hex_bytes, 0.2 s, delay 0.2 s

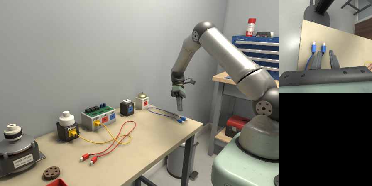R 240 435 1004, 4 82 -57, -47 -49 -73, 22. Camera 507, 1 33 95, 100 -2 0

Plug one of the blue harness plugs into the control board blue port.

80D79D82A7F97F7814CD6
